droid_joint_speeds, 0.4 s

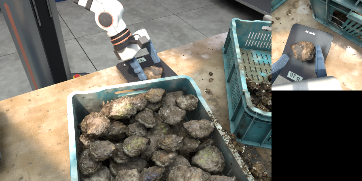R joints -1 -2 69 -14 -35 -161, 445 -233 59, 55 -11 -83, -19 -98 0, 96. Torso joints 839. Camera 581 -799 540, -20 70 -68, 96 29 2

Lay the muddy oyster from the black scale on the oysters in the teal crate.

[0.21, 0.00, -0.49, -0.13, 0.27, 0.15, 0.00, 0.000]
